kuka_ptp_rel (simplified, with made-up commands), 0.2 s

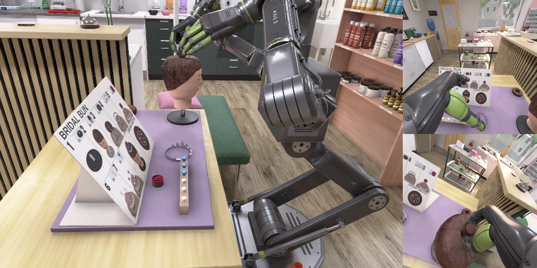R joints 111 56 -63 114 90 -101 63, 416 -212 1048, 0 16 -99, 100 -5 0, 19, tips 14 29 124, 23 63 125, 6 62 126, -10 43 56, -22 42 51. L joints 120 52 -52 123 92 -103 106, 358 148 1139, 30 -52 -80, -92 -37 -10, 96, tips 15 12 123, 21 -106 124, 4 -106 125, -13 -107 122, -28 -104 102. Torso joints 231. Base. Camera 415 928 1285, -7 -88 -47, -100 6 3

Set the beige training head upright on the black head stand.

R: PTP_REL {A1 -0.59, A2 0.39, A3 -0.08, A4 0.67, A5 -0.30, A6 0.47, A7 0.18}
R: GRIP(3.9)
